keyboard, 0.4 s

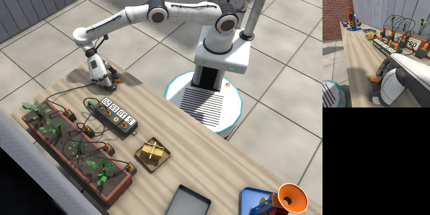R -235 1087 888, 52 85 4, 7 0 -100, 16, tips 24 40 155, 24 93 156, 9 62 106, -14 57 94, -30 55 85. Base. Camera 1086, 1 83 55, 100 -1 0

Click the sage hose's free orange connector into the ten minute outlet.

> f2 x9 thumb 0 3 0 index 1 -7 0
